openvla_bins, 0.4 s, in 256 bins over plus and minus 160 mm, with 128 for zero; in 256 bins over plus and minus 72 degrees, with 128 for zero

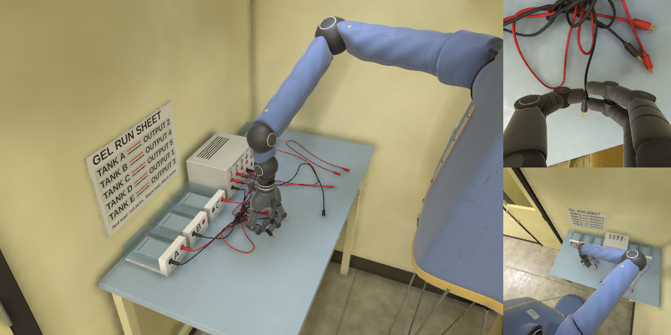R 49 214 1421, 2 83 55, 81 -34 48, 0, tips 0 -14 159, 15 7 159, -15 11 160. Base. Camera 1016, -2 -83 -55

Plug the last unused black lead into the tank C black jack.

105 108 124 128 164 151 0 128 128 128 128 128 128 128 128 128 128 128 128
